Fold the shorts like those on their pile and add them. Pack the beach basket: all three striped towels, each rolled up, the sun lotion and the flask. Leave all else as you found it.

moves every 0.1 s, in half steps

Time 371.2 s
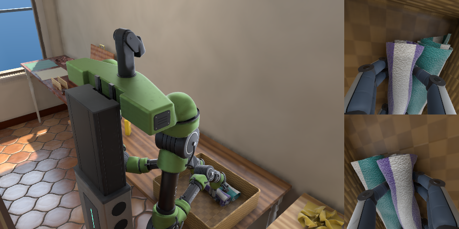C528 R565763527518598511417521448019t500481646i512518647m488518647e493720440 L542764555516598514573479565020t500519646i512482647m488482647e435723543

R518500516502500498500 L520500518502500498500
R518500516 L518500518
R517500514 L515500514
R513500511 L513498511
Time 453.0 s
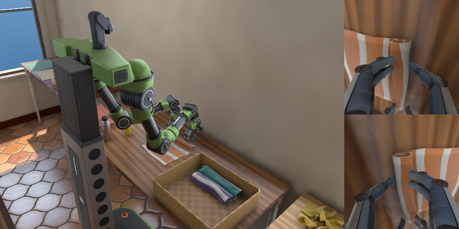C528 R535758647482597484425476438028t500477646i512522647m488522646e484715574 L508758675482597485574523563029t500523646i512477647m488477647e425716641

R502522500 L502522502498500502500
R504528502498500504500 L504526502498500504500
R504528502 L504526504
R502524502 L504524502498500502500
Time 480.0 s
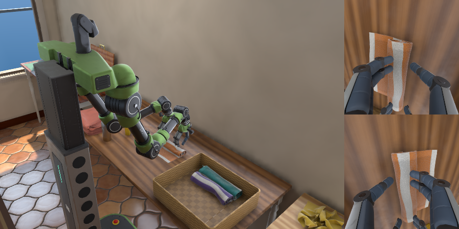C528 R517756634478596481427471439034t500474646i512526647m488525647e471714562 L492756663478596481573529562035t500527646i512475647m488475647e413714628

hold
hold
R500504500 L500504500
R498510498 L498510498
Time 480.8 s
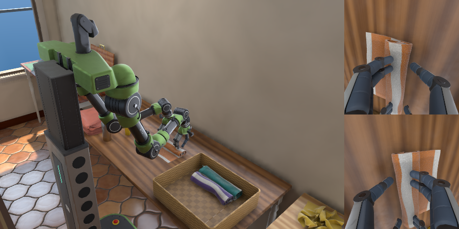C528 R517761634476595480427469439034t500474646i512526647m488525647e471714562 L491761663476595480573531561035t500527646i512475647m488475647e413714628

R498528498498500502500 L498526498498500502500
R498522498 L496522498
R498516498 L496516498
R498514498 L496516498
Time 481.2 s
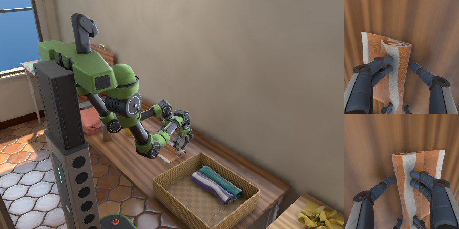C528 R517764634476595479427468439034t500474646i512526647m488526647e471714562 L491764663476595479573532561035t500527646i512475647m488474647e413714628

R498510498
hold
L500502500
hold
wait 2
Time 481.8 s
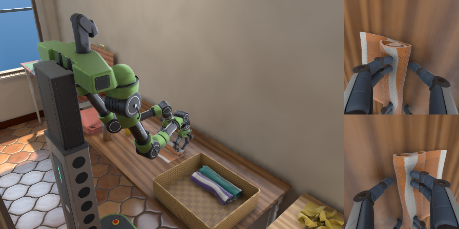C528 R517765634476595479427468439034t500474646i512526646m488526647e471714562 L491765663476595479573532561036t500527646i512474646m488473647e413714628

hold
Lm500502500
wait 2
R496500498500500502500t500506500i500495501m500495500 L496502498500500502500t500494500i500505501m500506500
R494500495498500504500i500495500 L494502495i500505500
R494500495t500506500i500495500m500495500 L492500495498500502500t500494500i500505500m500506500
R494500495t500506500i500494500m500495500 L493500493t500494500i500506500m500506500
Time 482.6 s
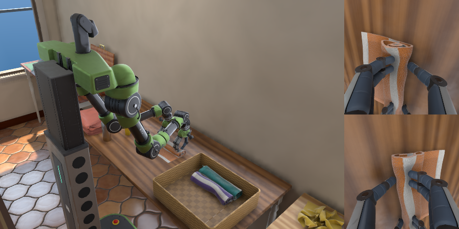C528 R516765633474594478428466440025t500479646i512522647m488522647e471714562 L491765662475594479572533561027t500521646i512477647m488476647e414714628

R494500495t500506500m500495500 L492500495500500500500t500494500i500506500m500506500
R493498493502500498500t500506500i500494500m500494500 L493500493502500498500t500494500i500506500m500507500
R491498493507500493500t500506499i500493499m500494499 L493500493507500493500t500494499i500507499m500507499
R491496491511500487500t500507499i500493499m500494499 L491496491511500487500t500493499i500507499m500508499
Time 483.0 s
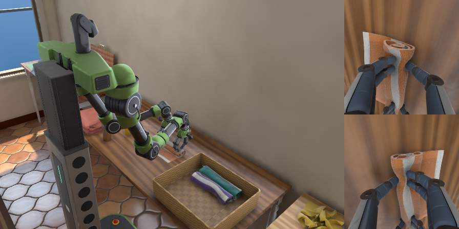C528 R516765632476595480427468439015t500486646i512517647m488518647e470714561 L490765662476595480573531561019t500516646i512481647m488480648e412715627

R491492491516500480500t500507499i500493499m500494499 L489494491516500482500t500498499i500507499m500504499
R491490491521500476500t500501499i500493499 L489492491520500478500i500507499
R491492493516500482500i500498499m500494499 L491494493516500482500i500507499
Rt500501499m500494499 Li500507499
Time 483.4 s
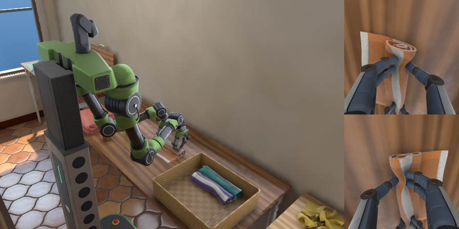C528 R515764631486598488425481437013t500485646i512515647m488515647e465718554 L489764661486598488575519563017t500517646i512485647m488481648e405718623

R498498500m500494499 Lt500498499i500507499
Rt500502500m500494500 Li500507499
R500500500500500498500t500502499 Li500508499
Rm500493499 Lt500493498i500506497m500506498
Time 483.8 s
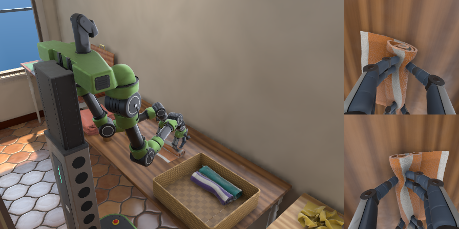C528 R515764632487599489424483437013t500484646i512516647m488513648e464718553 L489763661488599489575516564016t500517646i512487648m488481647e403719623

Rm500492499 Lt500484493i500513494m500514495
Rt500507497i500495498m500493497 Lt500476488i500519490m500520492
Rt500517493i500489496m500487494 L498502500t500477488i500520490m500519492
Rt500525488i500482493m500481490 Lt500480490
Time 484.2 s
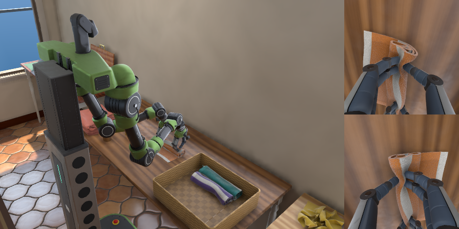C528 R514764631488599490424484437009t500487645i512514646m488511647e464718553 L489763661488599489575516564006t500511643i512489647m488487646e403719623

Rt500525487i500482492m500479490
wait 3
R500498498505500494500 L498498500505500494500
R498494498511500487500 L496494498511500487500
R494488495518500478500 L494490495518500478500
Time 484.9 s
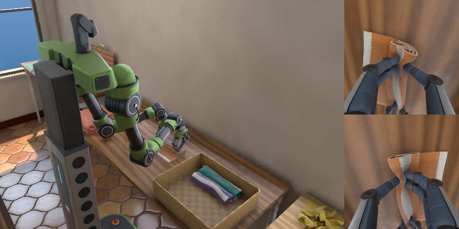C528 R515763631490599491424487436007t500488644i512513646m488511647e463719552 L489763661490599491576513564006t500511643i512489647m488487646e402719622

R491482493525500470500 L491486493525500470500
R489480489528500467500 L487482491530500465500i500519491
R487480489530500465500 L485478490532500463500
R485480486530500463500 L483478488532502463500
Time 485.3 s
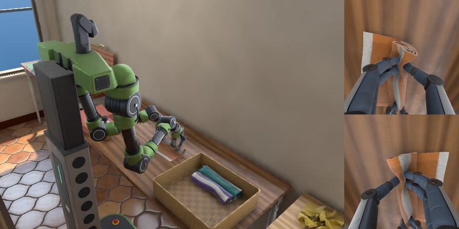C528 R514761631507600506424509436006t500488644i512513645m488511647e456722541 L488761660507600506576491564006t500511643i512489646m488488645e390722617

R482480484530500463500 L481478486530500463500
R480482482530500463500m500480490 L480482484530500463500m500514494
R476484479530500463500 L478486482530500463500
R476490479532500463500 L476490481532500463500
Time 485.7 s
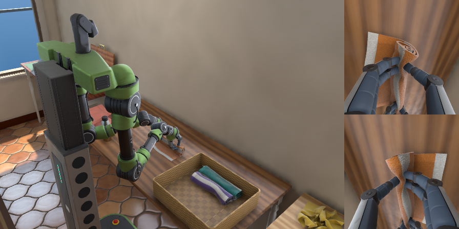C528 R511758629527594522428535440006t500488644i512513645m488510647e449723527 L485758658527594523571465561005t500512644i512490646m488489645e375723611

R474496477532500463500 L474496479532500465500
R472500477530500463500 L472498479530500465500
R470500475530500465500 L472500477530502465500
R470502475528500467500 L472502475528502467500
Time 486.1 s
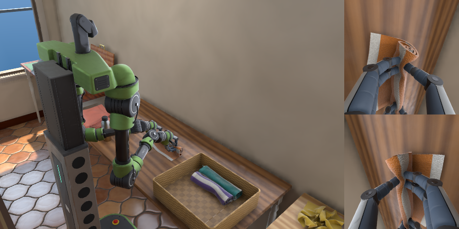C528 R508757626543583535436556447006t500488644i512512645m488510647e444722514 L482757656542583536563444554005t500512644i512490646m488489645e361722609

R469506475525498470500 L470506475525502470500
R469514475521498476500 L470514475521500476500
R470520475516498482500 L472522477516500480500
R474524479511500487500 L476524479512500485500
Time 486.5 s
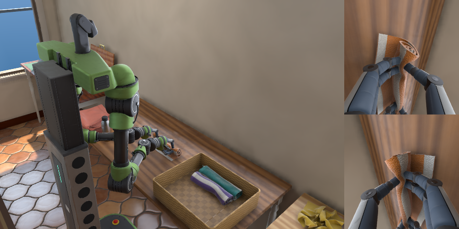C528 R503758622555570546447572455005t500488644i512512645m488510647e443720505 L478758652554570546554429545005t500512644i512491645m488490645e352720610

R480522482509500491500 L482522484509500489500
R487516489 L487514489
R495508493502500496500
L498502498
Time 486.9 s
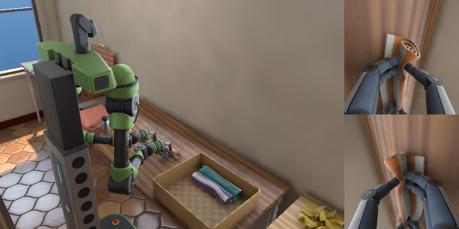C528 R500761619558565549451576458005t500489644i512512645m488510647e444719502 L475761649559564549549423541005t500512644i512491645m488490645e350719611

hold
hold
hold
R496498498 L496500498
R492500495 L492500495
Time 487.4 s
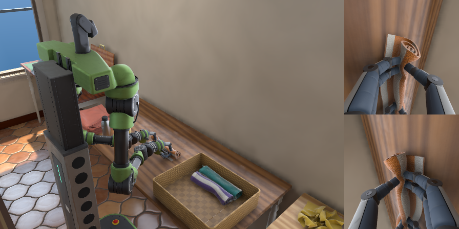C528 R500761619558565549451576458005t500489644i512512645m488510647e444719502 L475761649559564549549423541005t500512644i512491645m488490645e350719611

R491500493 L491500493
R491500491 L491500493
hold
hold
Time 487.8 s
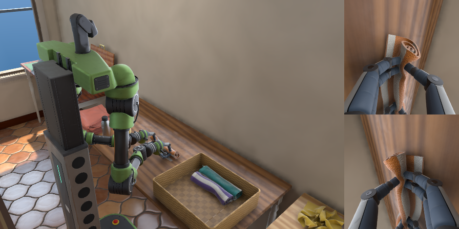C528 R499762618558565549451576458005t500489644i512512645m488510647e445719501 L474762648558564549549423541005t500512644i512491645m488490645e349719611

hold
hold
R498500498493502509500t500519490i500486495m500483492 L496500498493500509500t500482491i500515494m500511496
R496500496486502519500t500510496i500493498m500492496 L492498495484500518500t500490496i500507497m500505498
R495498493479500526500t500499500i500500501m500501499 L492498495477500526500t500500501i500498500m500498501
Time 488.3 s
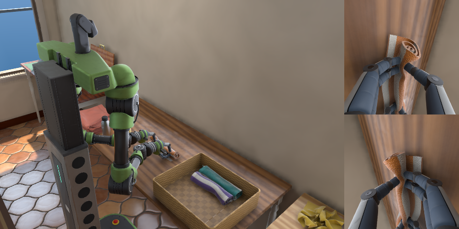C528 R499762618557567548449575457005t500489644i512512645m488510647e444719501 L474762648557566548551425543005t500512644i512491645m488490645e349719611

R493496493477500528500t500495501i500503501m500505500 L493496493475500528500t500504502i500495501m500495502
R493496493475500528500t500495501 L493498493477500528500i500495501
R490498495477500528500m500502499 L493498493477500528500t500503501m500498501
R492498497484498520500t500498501 L497498494484502520500t500502500i500498500
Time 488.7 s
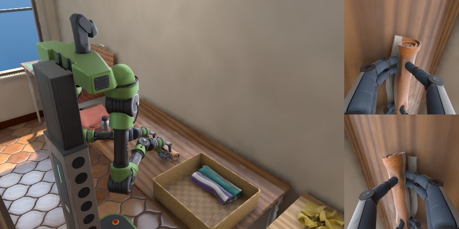C528 R498762617545582537437558448015t500483645i512515647m488515647e444720503 L472762647544582538562442553015t500516646i512485647m488485647e351719610

R494500497491498511500 L498498496i500500499
Rt500501500 Li500501500
Rm500499501 Lm500501500
Lt500499499
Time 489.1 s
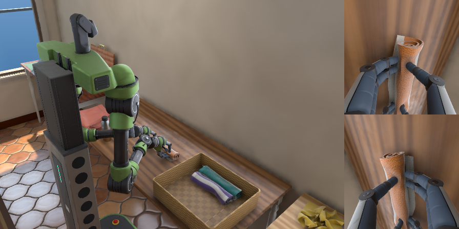C528 R497762616540585534435552445015t500483646i512515647m488515647e443720504 L472762646540585534565448554016t500517646i512485647m488485647e352720609

Rm500499500
R498498498498500504500t500492500i500508500m500508500 L496500498498498502500t500508500i500492500m500492500
R494498495493500509500t500491500i500509500m500509500 L492498495493500507500t500511500i500491500m500491500
R491498491489500513500m500508500 L491498493489500513500t500509500
R489498491486500517500 L489496491486500517500t500503500
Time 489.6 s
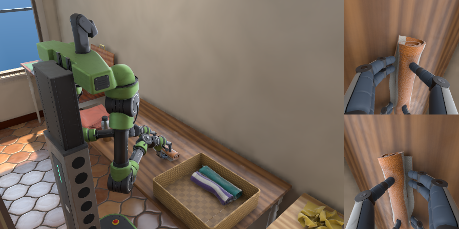C528 R496762616537588531433548444030t500476646i512523647m488523647e443720505 L471762646537587531567451556032t500526645i512477647m488477647e352720609

R487498489486500517500 L489498489486500519500
R487498491486500517500 L487498489484500518500t500499500
R487498491488500515500 L489498489488500515500
hold
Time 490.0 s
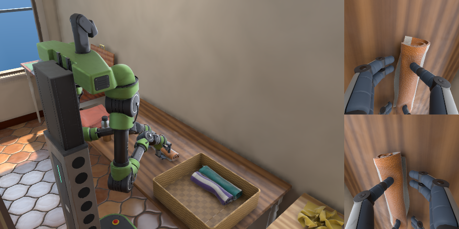C528 R494762614529593524429538440033t500474646i512524647m488524647e443721507 L469762644528593524571463560033t500526645i512476647m488476647e355720609

hold
hold
L500498500498500500500
hold
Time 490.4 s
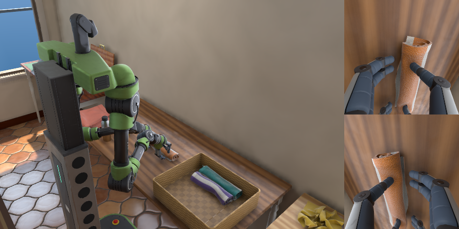C528 R494762614527594523428535440033t500474646i512524647m488524647e443721507 L468762644527594523572465560033t500526645i512476647m488476647e355720609

hold
hold
R500490500500500498500t500497500i500504500m500504500 L500490500502500498500t500503500i500496499m500496499
R502482502502500496500t500488500i500512500m500512500 L502482500504500496500t500512500i500487499m500487499
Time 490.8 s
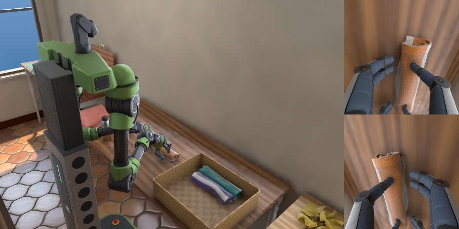C528 R494762614527594523428535440034t500474646i512525647m488525647e443721507 L469762644527594522572465560034t500527645i512475647m488475647e356720609

R504476504503500494500t500480500i500520500m500520500 L504478500505500494500t500520500i500480500m500479500
R504478504t500475500i500525500m500525500 L506480501t500525500i500475500m500474500
R506484505t500477500i500523500m500523500 L506484503t500522500i500477500m500477500
R506490505t500485499 L506488503500500500500
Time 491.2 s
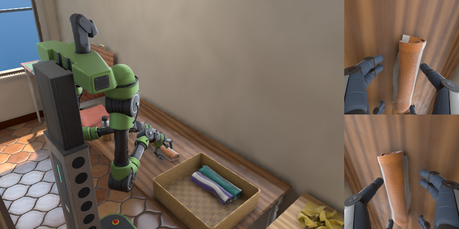C528 R494758615529593524429538440085t500448646i512550647m488550647e443721508 L470758644529593524571462560086t500552646i512450647m488449647e356720609

R508494505498500502500t500493499 L508492505498500504500
R507494507497500506500i500503499m500503499 L510494505495500506500
R507496507495500510500 L512496505493500507500
R507496509493500511500 L510498505493500509500
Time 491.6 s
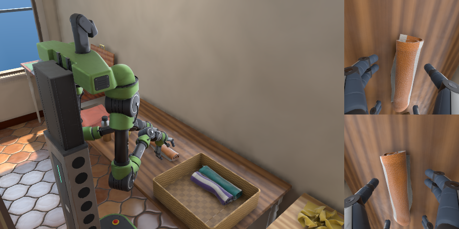C528 R496757616527594523428535440099t500441645i512558647m488558647e444721510 L471757645527594522572465560099t500559646i512443647m488443647e359721609

R507496507491500511500 L510498505491500511500
R509496507489500511500 L509496507491500513500
R509496509489500511500 L509496507491500513500
R509498509491500511500 L512496505491500511500
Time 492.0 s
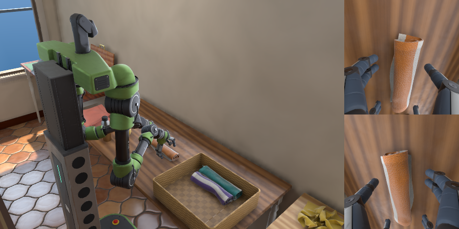C528 R497757617521596517426527438100t500441645i512558646m488558646e445722516 L473757646520596517574473562099t500559646i512442647m488442647e365722610

R507498509491500511500 L510498505491500509500
R507498507493500509500 L510498505491500509500
R507498507493500509500 L508500505493500509500
R507500507493500507500 L510500505493500507500
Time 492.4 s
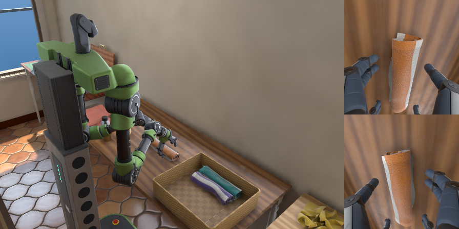C528 R498757618516598513425520437100t500441645i512558646m488558646e446723521 L474757647516598513575480563099t500559646i512442647m488442647e370723610

R507502507493500507500 L508502505495500508500
R507504507493500507500 L510502505493500507500
R507504507495500508500 L510504505495500508500
R507506507495500506500 L510506505493500507500
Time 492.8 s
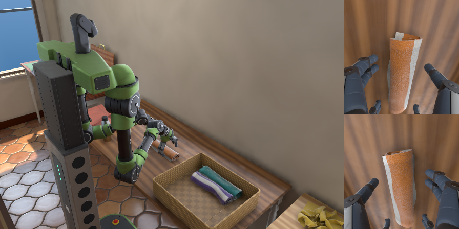C528 R499758619511599509424514436100t500441645i512558646m488558646e448723526 L476758648511599510576485564099t500559646i512442647m488442647e375723611

R507506507495500506500 L510506505495500506500
R505506507495500506500 L508506505495500506500
hold
R502502502498500502500
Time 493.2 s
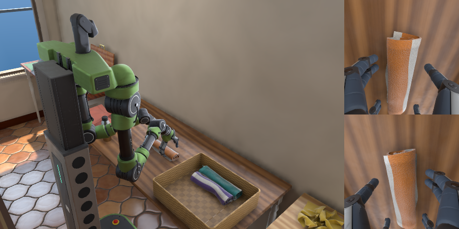C528 R501759621508600506424510436100t500441645i512558646m488558646e449723529 L477759649507600506576490564099t500559646i512442647m488442647e378723612

hold
hold
hold
R500504500498500502500 L500504500498500502500
R500510500498500504500 L502510502496500504500
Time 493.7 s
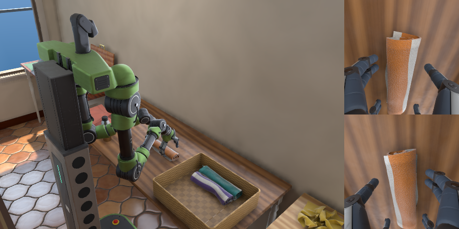C528 R501759621507600506424509436100t500441645i512558646m488558646e449723529 L477759649507600506576491564099t500559646i512442647m488442647e378723612

R502518502495500506500 L502518502495500506500
R502524502493500507500 L502526502493500507500
R502528502493500509500 L502530500493500509500
R500530500493500509500 L502530500493500509500
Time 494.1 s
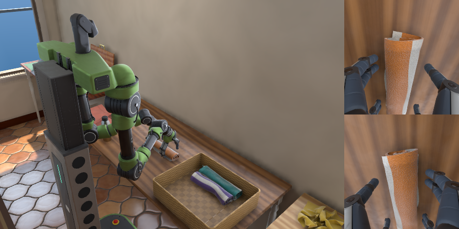C528 R501763621503600502423504436100t500441645i512558646m488558646e450723531 L478763649503600503576496564099t500559646i512442647m488442647e381723613

R500526500 L500526500
R500520500498500504500 L498520500498500504500
R500512498498500502500 L498512500498500502500
R498506498
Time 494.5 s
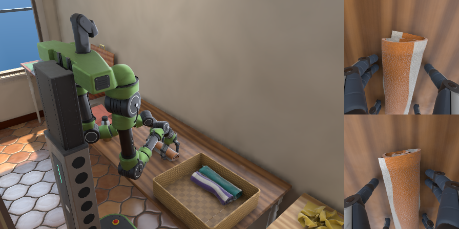C528 R502767621500600500423500436100t500441645i512558646m488558646e451723533 L478767649500600500577500564099t500559646i512442647m488442647e382723613

hold
hold
hold
Rt500509500i500491500m500491500 Lt500492500i500509500m500508500
Rt500512500i500487500m500487500 Lt500489500i500512500m500511500
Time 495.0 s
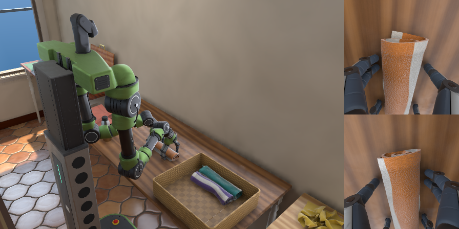C528 R501767621500600500423500436091t500445645i512554646m488553646e451723533 L478767649500600500577500564091t500555646i512447647m488446647e382723613

Rt500512500i500487500m500487500 Lt500489500i500512500m500511500
Rt500512500i500487500m500488500 Lt500489500i500512500m500512500
Rt500512500i500488500m500488500 Lt500489500i500512500m500512500
Rt500512500i500488500m500488500 Lt500488500i500512500m500512500
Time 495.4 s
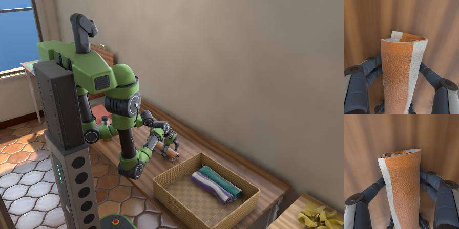C528 R501767621500600500423500436060t500461645i512538646m488538646e451723533 L478767649500600500577500564063t500541646i512462647m488461647e382723613

Rt500512500i500488500m500488500 Lt500488500i500512500m500512500
Rt500512500i500488500m500488500 Lt500488500i500512500m500512500
Rt500512500i500488500m500488500 Lt500488500i500512500m500512500
Rt500504499i500497499m500497499 Lt500494500i500504500m500505500
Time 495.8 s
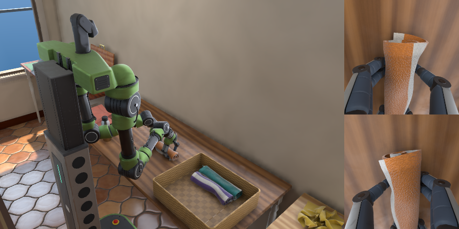C528 R501767621500600500423500436033t500474646i512525647m488525647e451723533 L478767649500600500577500564035t500527646i512475647m488474647e382723614

Rt500514496i500490498m500490498 Lt500489497i500508498m500508498
Rt500522492i500483495m500483495 Lt500480493i500515496m500515496
Rt500523490i500481494m500481494 Lt500475489i500520493m500520493
Rt500517493i500484495m500484495 Lt500481492i500517495m500517495
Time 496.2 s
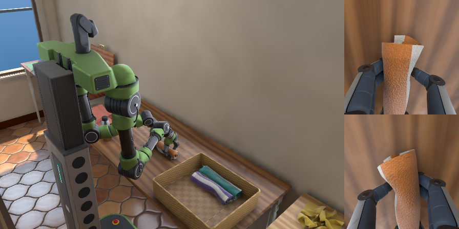C528 R501767621500600500423500436010t500488641i512515644m488515644e451723533 L478767649500600500577500564009t500511641i512486644m488485644e382723613

Rt500510496i500489497m500490497 Lt500490496i500511497m500511497
Rt500507499i500493499m500493499 Lt500495499i500506499m500506499
Rt500504500i500495499m500496500 Lt500497501i500504500m500504500
Rt500502501i500497500m500498500 Lt500499501i500502500m500502500
Rt500500501i500497500m500498500 Lt500501501i500501500m500501500
Rt500499501i500498500m500499500 Lt500501501i500501500m500501500
Rt500499501i500498500 Lt500502501i500500501m500500501
Rt500499501i500499500m500499500 Lm500499500
R500498498t500498501m500500501 L498498498t500502501i500499500m500499500
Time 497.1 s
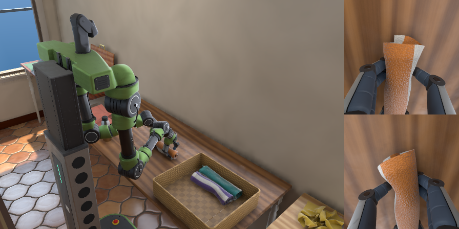C528 R501767621500600500423500436014t500485644i512516646m488516646e451723533 L478767649500600500577500564014t500516644i512485646m488484646e383723613

R498490498 L498490498m500499500
R498480498502500498500i500499500 L498478498502500498500
R496464498502502496500 L496462498502500496500
R494450495 L494450495
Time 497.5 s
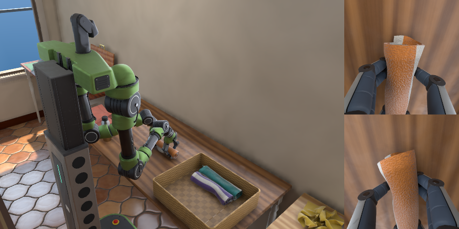C528 R501764621501600501423501436016t500483645i512516647m488517647e451723533 L478764649501600501577499564016t500517645i512484646m488483646e382723613

R492440495504504496500 L493442493504500496500
R491438493504504496500 L493440491504500496500
R491440489505504494500 L491440489505500494500
R492440485503504494500 L492440485505500494500t500501500
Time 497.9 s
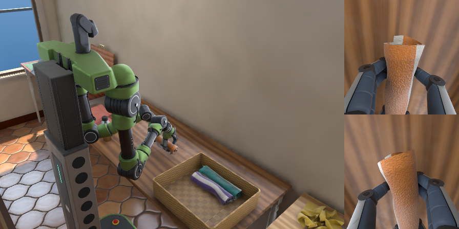C528 R500754620503600503422504438016t500483645i512516647m488517647e451723532 L477754648504600503576495564016t500517645i512484646m488483646e382723613

R492440479503506494500 L492440481505498494500
R493440475505506494500 L492440477505498494500
R493442471505506494500 L493442473505498494500
R493444469505506494500 L493444469
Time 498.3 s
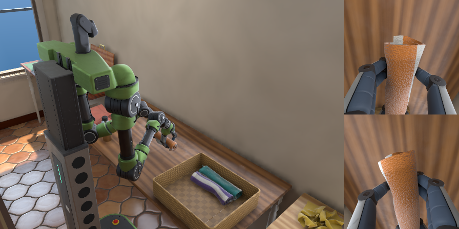C528 R499744616507600505420508440016t500483645i512516647m488517647e450723530 L476744644507600506576491565018t500518645i512484646m488483646e381723613

R493446467503506494500 L493446467504498496500
R494448465503506494500 L494446465504498496500
R494450463503504494500 L494450465505498494500
R494452463503504494500 L494452463
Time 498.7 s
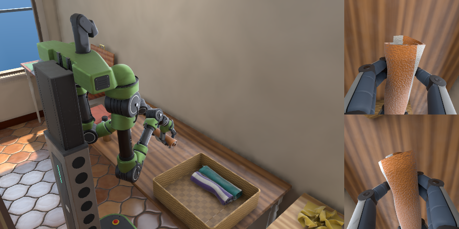C528 R499736611510599507419512443016t500483645i512516647m488517647e449723527 L475736639509599508575488565018t500518645i512484646m488483646e381723613

R494454461502506496500 L494454459503498494500
R494456457502506496500 L492454457504498496500
R495458453502506496500 L495458453504498496500
R495460451503506494500 L495460453504498496500
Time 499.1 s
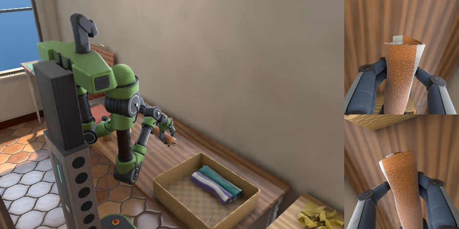C528 R498729604513599508417515446016t500483645i512516647m488517647e447723524 L474729632511599511574485566018t500518645i512484646m488483646e382723612

R494466457 L494466457
R496474465502504496500 L496472465
R496484479 L496484477500500498500
hold
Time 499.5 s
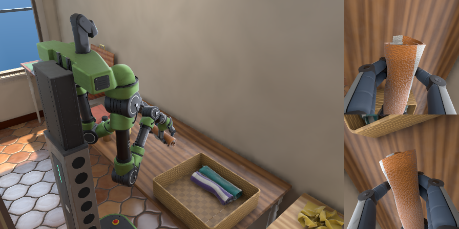C528 R498725599515598509417517448016t500483645i512516647m488517647e446723521 L474725627513599512573483566018t500518645i512484646m488483646e384723612

R498498496
hold
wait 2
B500498500
R498498500 B499491500
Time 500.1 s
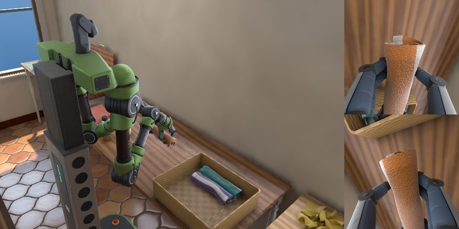C528 R498725599515598509416517448016t500483645i512516647m488517647e446723520 L474725627513598511573483566018t500518645i512484646m488483646e384723612

B497480500
B495468500
B493458500
B492450499
